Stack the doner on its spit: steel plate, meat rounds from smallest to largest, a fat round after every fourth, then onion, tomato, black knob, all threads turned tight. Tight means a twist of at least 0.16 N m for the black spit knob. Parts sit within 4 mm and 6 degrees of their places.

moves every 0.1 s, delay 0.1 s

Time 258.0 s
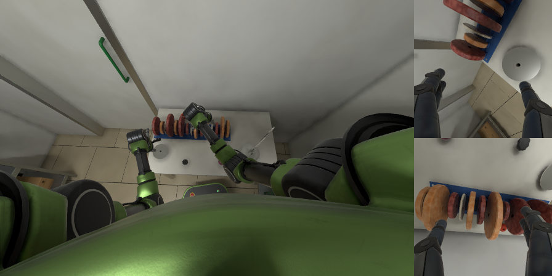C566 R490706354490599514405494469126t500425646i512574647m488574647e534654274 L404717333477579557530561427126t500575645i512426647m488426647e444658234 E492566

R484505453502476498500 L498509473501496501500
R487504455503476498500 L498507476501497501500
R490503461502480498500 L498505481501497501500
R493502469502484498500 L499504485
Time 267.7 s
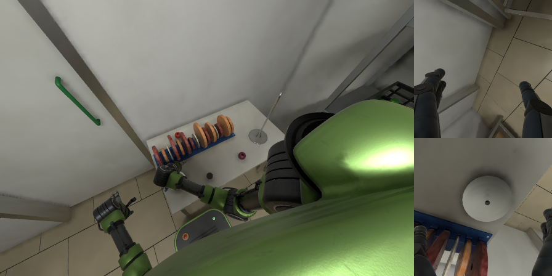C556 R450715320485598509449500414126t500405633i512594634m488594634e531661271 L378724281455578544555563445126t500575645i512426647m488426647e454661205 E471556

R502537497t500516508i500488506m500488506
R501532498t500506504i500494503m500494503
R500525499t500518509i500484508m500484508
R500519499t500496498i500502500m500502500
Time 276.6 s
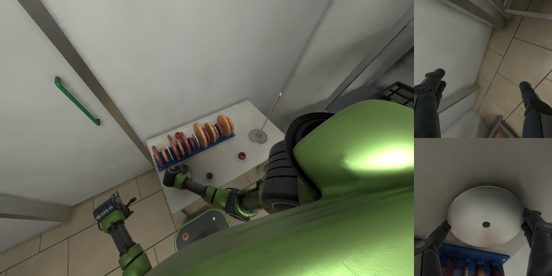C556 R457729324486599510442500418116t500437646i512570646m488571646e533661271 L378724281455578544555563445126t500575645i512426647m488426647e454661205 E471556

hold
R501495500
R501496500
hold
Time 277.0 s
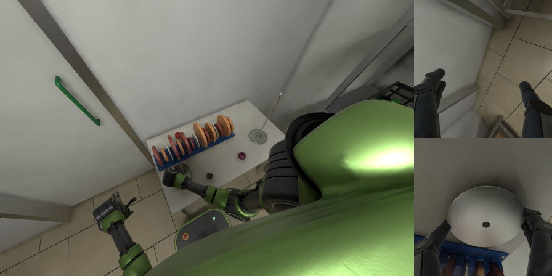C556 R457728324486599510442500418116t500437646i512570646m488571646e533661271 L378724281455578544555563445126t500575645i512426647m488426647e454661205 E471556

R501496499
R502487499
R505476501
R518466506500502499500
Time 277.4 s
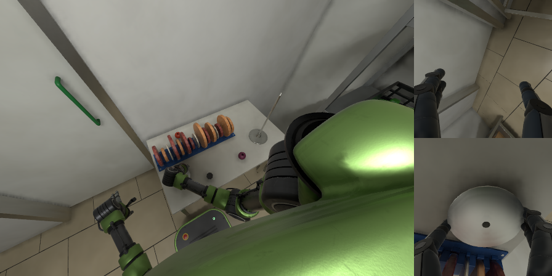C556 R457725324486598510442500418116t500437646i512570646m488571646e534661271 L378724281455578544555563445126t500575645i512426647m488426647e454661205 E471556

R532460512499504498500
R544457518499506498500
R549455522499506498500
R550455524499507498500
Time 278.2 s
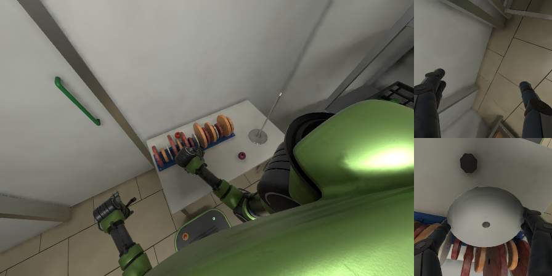C556 R487695340492599509431501428116t500437646i512570646m488571646e542662267 L378724281455578544555563445126t500575645i512426647m488426647e454661205 E471556

R547455532500507498500
R546456534500507498500
R546456536501507498500
R545457537501507498500
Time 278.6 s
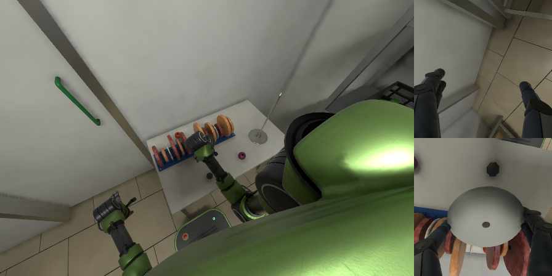C556 R500683350494599509426501432116t500437646i512570646m488571646e540662270 L378724281455578544555563445126t500575645i512426647m488426647e454661205 E471556

R545458538501507498500
R545459539501506498500
R546460540501506498500
R546461541502505498500
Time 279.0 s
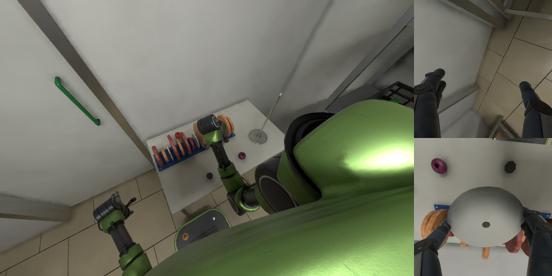C556 R516669364496599510421503438116t500437646i512570646m488571646e536661280 L378724281455578544555563445126t500575645i512426647m488426647e454661205 E471556

R546462541502505498500
R546462540502504498500
R547462540502504498500
R548462539502504498500
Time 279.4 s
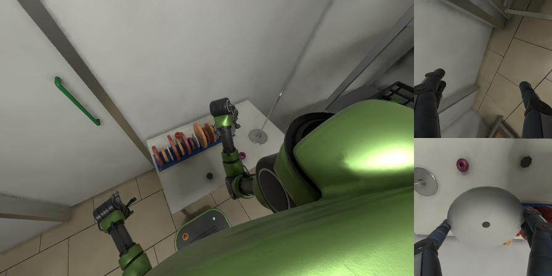C556 R529659376498599512419505442116t500437646i512570646m488571646e534657294 L378724281455578544555563445126t500575645i512426647m488426647e454661205 E471556

R548463539
R548462538502503499500
R549462537
R549462536
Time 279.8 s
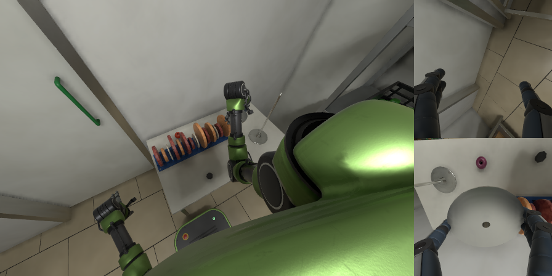C556 R545647390499599513417507445116t500437646i512570646m488571646e537651310 L378724281455578544555563445126t500575645i512426647m488426647e454661205 E471556

R550462535501501499500
R550461535501501500500
R550461534501501501500
R550461533501500502500
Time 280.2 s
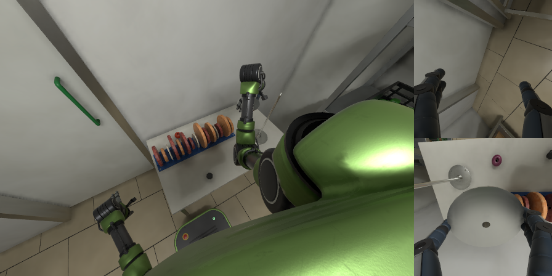C556 R561635402499599513416507446116t500437646i512570646m488571646e544642324 L378724280455578544555563445126t500575645i512426647m488426647e454661205 E471556

R550461532501499503500
R549461531501498504500
R547462529501498506500
R540468523502498506500
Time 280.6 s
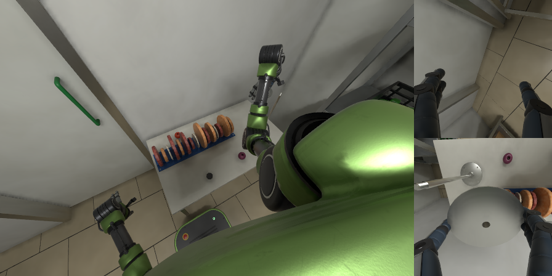C556 R577624413494599513417503444116t500437646i512570646m488571646e555630336 L378724280455578544555563445126t500575645i512426647m488426647e454661204 E471556

R531474517502498505500
R518483509
R508490503t500542499i500468504
hold
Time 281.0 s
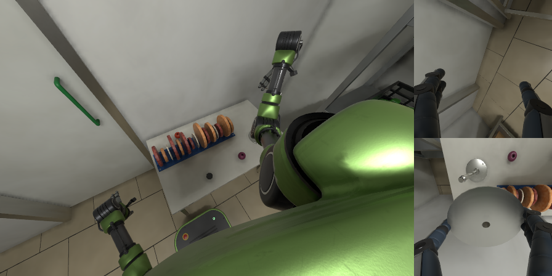C556 R585618418490598514418500443116t500437646i512570646m488570646e561623340 L377724280455578544555563445126t500575645i512426647m488426647e453661204 E471556

hold
hold
hold
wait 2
R498496497
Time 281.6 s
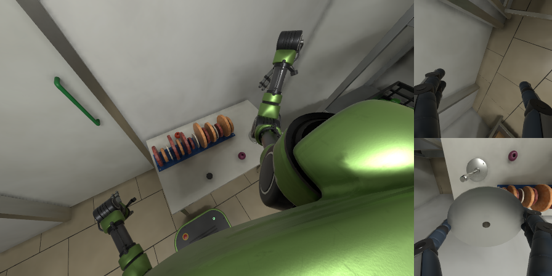C556 R585618419490598514418500443116t500437646i512570646m488571646e561623340 L377724280455578544555563445126t500575645i512426647m488426647e454661204 E471556

hold
hold
R499496497
hold
hold
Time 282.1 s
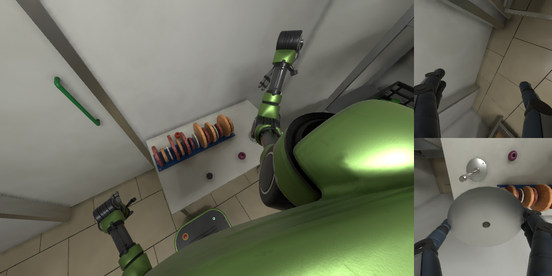C556 R585618418490598514418500443116t500437646i512570646m488571646e561623340 L377724280455578544555563445126t500575645i512426647m488426647e454661204 E471556

hold
R510496492
R521496486
R532495480
R536494478
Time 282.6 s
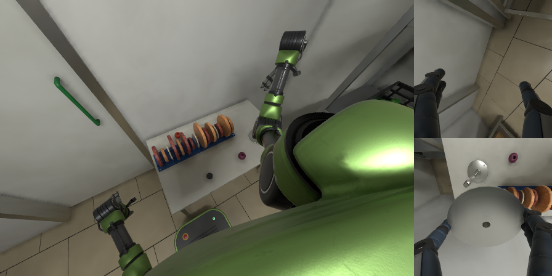C556 R591617415490598515418500443116t500437646i512570646m488571646e564624339 L378724280455578544555563445126t500575645i512426647m488426647e454661204 E471556

R533494479
R527496483
R518503488
R511511492
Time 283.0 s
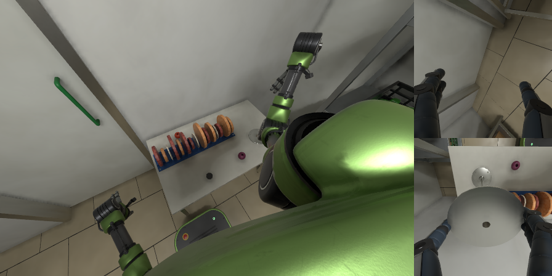C556 R600617410490598515418500443116t500437646i512570646m488571646e569624337 L377724280455578544555563445126t500575645i512426647m488426647e453661205 E471556

R505518495
R502521496
R500521497
R499522497
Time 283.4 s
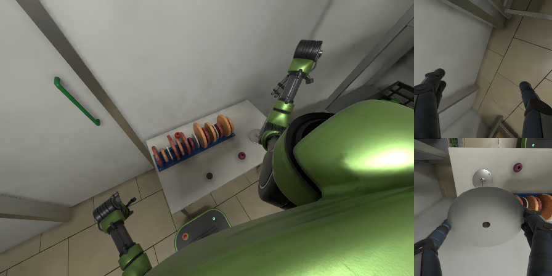C556 R602625409490598514418500443116t500437646i512570646m488571646e569629333 L377724280455578544555563445126t500575645i512426647m488426647e453661205 E471556

R499522498501500500500
R499523498502500501500
R499522498505500503500
R500520497508500505500
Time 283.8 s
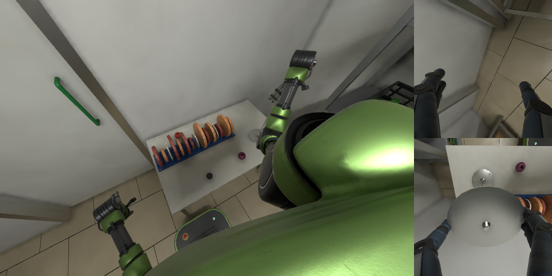C556 R602633409489598516418500443116t500437646i512570646m488571646e568633329 L377724280455578544555563445126t500575645i512426647m488426647e454661205 E471556

R500518497510500507500
R500517497511500508500
R500518497511500508500i500469504
R499518497511500508500
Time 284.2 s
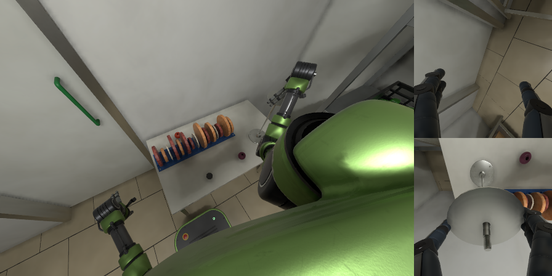C556 R602639410481594527418500443116t500437646i512570646m488571646e568639322 L377724281455578544555563445126t500575645i512426647m488426647e453661205 E471556

R499519497511500508500
R499521497511500507500
R499532497509500505500
R499544497506500503500
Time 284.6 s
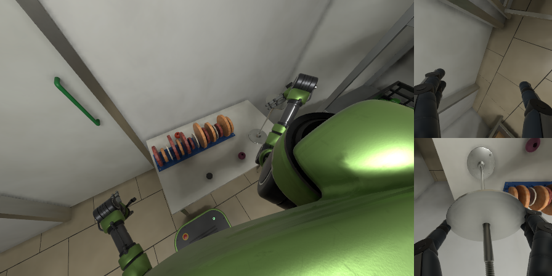C556 R602647409474589538418500443115t500437646i512569646m488571646e567645315 L377724281455578544555563445126t500575645i512426647m488426647e453661205 E471556

R498556498
R498563498
R498565498
R498566498
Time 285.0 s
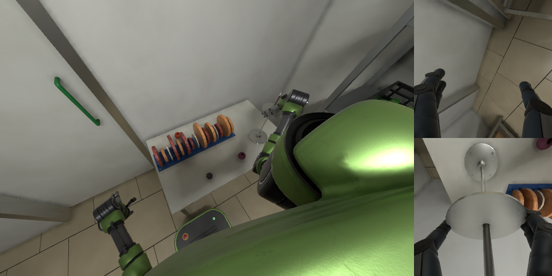C556 R602667410473588540418500443115t500437646i512568646m488571646e563650307 L377724281455578544555563445126t500575645i512426647m488426647e453661205 E471556

R498567498
R498567498
R498567498
R498567498
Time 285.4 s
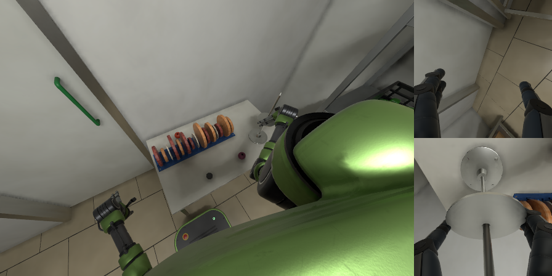C556 R602692410472587540418500443115t500437646i512568646m488570646e561653302 L377724281455578544555563445126t500575645i512426647m488426647e453661205 E471556

R498565498
R498561498
R498550498
R498539498
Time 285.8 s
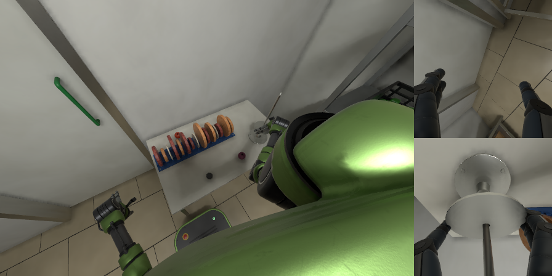C556 R601710409472587540418500443115t500437646i512568646m488570646e560653302 L377724281455578544555563445126t500575645i512426647m488426647e453661205 E471556

R498529498
R498522498
R498514498
Ri500472504m500467504
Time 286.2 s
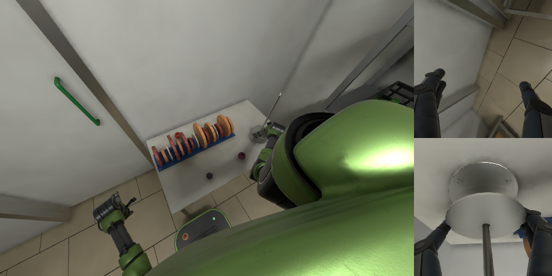C556 R602719409473587540418501443115t500437646i512568646m488570646e561652303 L377724281455578544555563445126t500575645i512426647m488426647e453661205 E471556

hold
hold
hold
R503497491t500522502i500486503m500484503
R509493482t500501500i500500501m500500501
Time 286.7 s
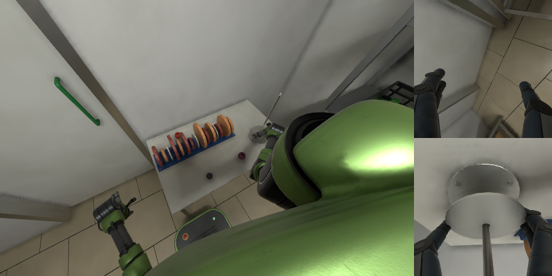C556 R602720409473587540418501443115t500437646i512568646m488570646e561653302 L377724281455578544555563445126t500575645i512426647m488426647e453661205 E471556

R518485470t500499500i500502500m500502500
R525474463500500501500t500498500i500504500m500503500
R528459469500499501500t500496500i500505499m500503500
R527445482500497502500t500493500i500503500m500502500
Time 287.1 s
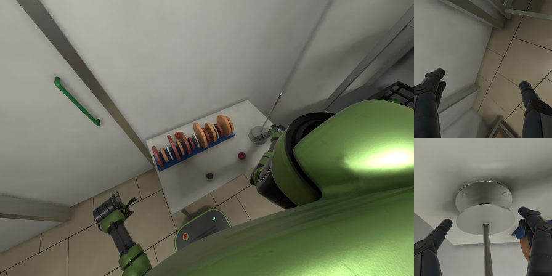C556 R610710399472587541418500443123t500433645i512572646m488575646e561655296 L377724281455578544555563445126t500575645i512426647m488426647e454661205 E471556

R522436498500496502500t500494500i500501500m500498500
R517430507501495502500i500499501m500496501
R512428513501495502500
R507427514500495501500
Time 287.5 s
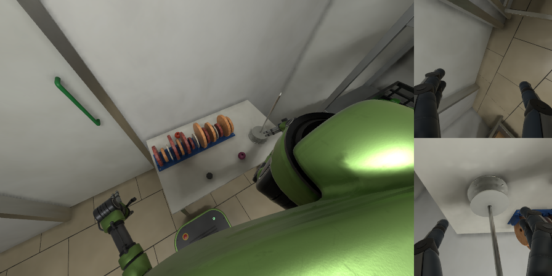C556 R615691401469586540421499439126t500428645i512572646m488572646e566652299 L377724281455578544555563445126t500575645i512426647m488426647e453661205 E471556

R501426514500495501500
R496426513500495501500
R491426513500495501500
R486427512499495501500
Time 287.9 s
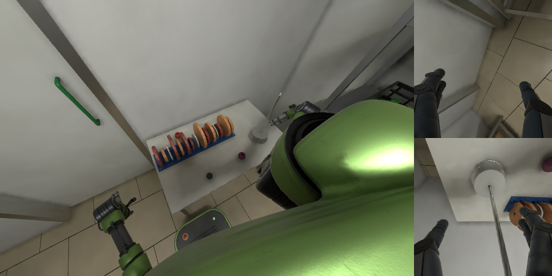C556 R615667406466586538424499435126t500428645i512571647m488571647e572647307 L377724281455578544555563445126t500575645i512426647m488426647e453661205 E471556

R481428510499496501500
R475430508498497502500
R468433505
R461436503498500502500
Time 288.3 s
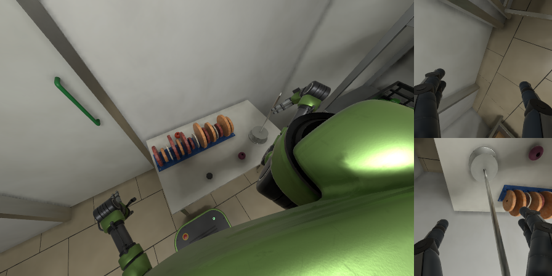C556 R607644409463586535426496432126t500428645i512571647m488571647e574641316 L377724281455578544555563445126t500575645i512426647m488426647e453661205 E471556

R453443501499501503500
R446449499499503504500
R439460496499505505500
R434469494500507506500
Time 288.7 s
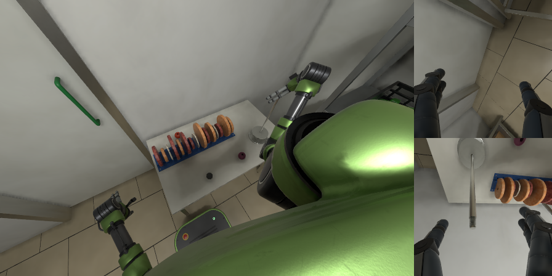C556 R591627409461585536424493435126t500428645i512571647m488571647e570638322 L377724281455578544555563445126t500575645i512426647m488426647e453661205 E471556

R430481491500509507500
R429491488501511509500
R429502485501512510500
R430511482501513511500
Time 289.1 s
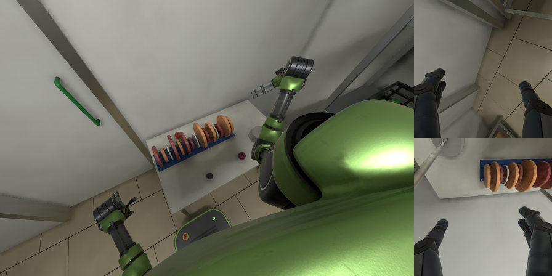C556 R568623406459581541418487444126t500428645i512571647m488571647e560642322 L378724281455578544555563445126t500575645i512426647m488426647e454661205 E471556

R432518479501513512500
R434523476501514512500
R436527473502514513500
R439531470501515513500
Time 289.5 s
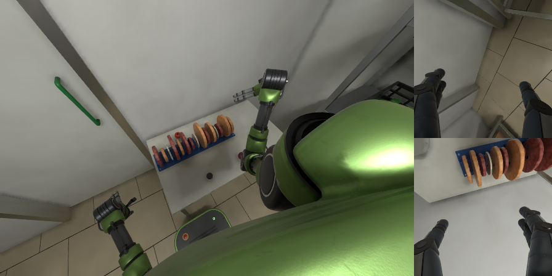C556 R546630399456575549413476458126t500428645i512571647m488571647e548651310 L378724281455578544555563445126t500575645i512426647m488426647e454661205 E471556

R442534467501515514500
R445536464500515514500
R449539462499516515500
R451541461498516516500
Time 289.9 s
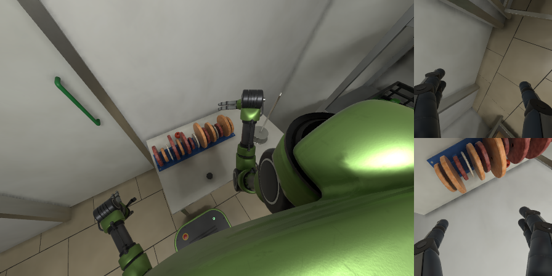C556 R527641388454567558411462474126t500428645i512571647m488571647e541659291 L378724281455578544555563445126t500575645i512426647m488426647e454661205 E471556

R454543461497517517500
R457544463496517517500
R461545467494517517500
R463546471492517517500
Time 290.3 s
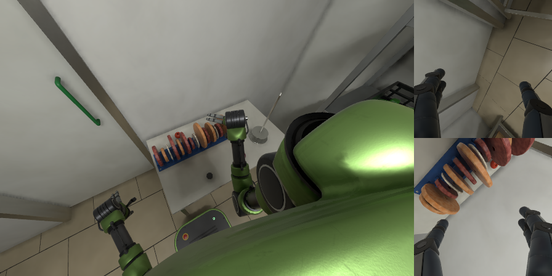C556 R513656376454561564417445493126t500428645i512571647m488571647e541662271 L378724281455578544555563445126t500575645i512426647m488426647e454661205 E471556

R466547476490517516500
R467548480489517515500
R469548485488517514500
R470548489486517513500
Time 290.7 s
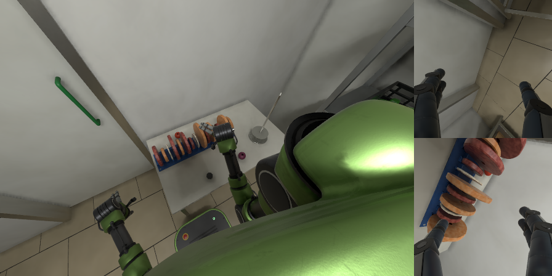C556 R501672369457561566428432516126t500428645i512571647m488571647e544662263 L378724281455578544555563445126t500575645i512426647m488426647e454661205 E471556

R470547493485517511500
R469546497484517510500
R467544501483517508500
R465543504482517507500
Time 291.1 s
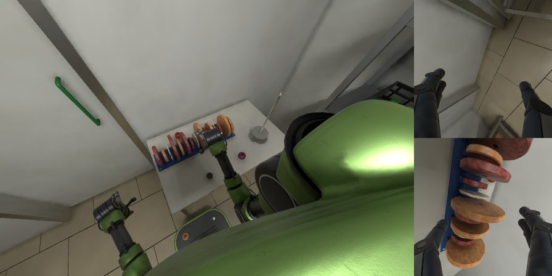C556 R491688368462568563442429541126t500428645i512571647m488571647e542662267 L378724281455578544555563445126t500575645i512426647m488426647e454661205 E471556

R463541508481517505500
R461541513481516504500
R461542520484513503500
R464543525487510502500
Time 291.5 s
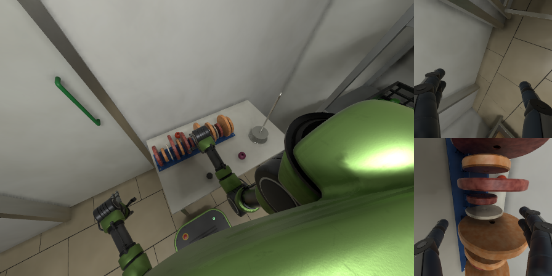C556 R478702371470578554456438565126t500428645i512571647m488571647e534660281 L378724281455578544555563445126t500575645i512426647m488426647e454661205 E471556

R472540525
R481534521496502501500
R489528517
R493521513
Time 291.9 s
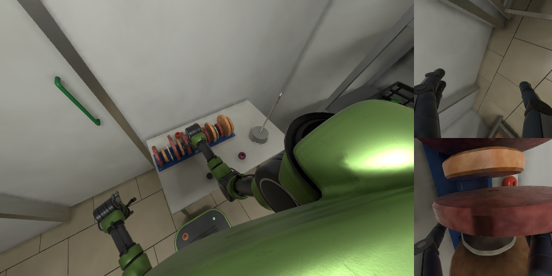C556 R471715379472582550459443571126t500428645i512571647m488571647e527657291 L378724281455578544555563445126t500575645i512426647m488426647e454661205 E471556

R496513508
R498506504500500500500
hold
hold
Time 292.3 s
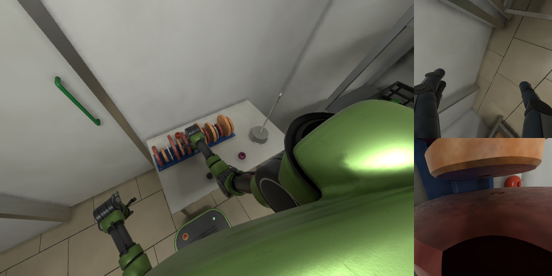C556 R469718381471582550459443571126t500428645i512571647m488571647e525656293 L378724281455578544555563445126t500575645i512426647m488426647e454661205 E471556

hold
hold
hold
R501500500
R502500500
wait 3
